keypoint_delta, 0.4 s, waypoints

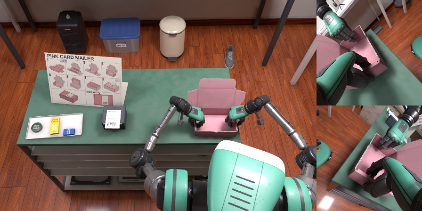R 373 1351 765, 5 100 -1, -100 5 2, 15, tips 16 29 124, 23 60 124, 5 59 123, -10 44 56, -22 41 51. L 169 1366 773, -1 100 2, -100 -1 7, 4, tips 15 -38 124, 23 -57 123, 6 -57 122, -10 -43 54, -22 -42 51. Base. Camera 2237, -2 83 55, 100 2 0

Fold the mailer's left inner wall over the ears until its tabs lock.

R490452500528498492475501507t500488500i501516502m501516502r500496507l502498506 L501508502503499494494499495t503471486i499507498m499506497r500501502l501500500 B500501500
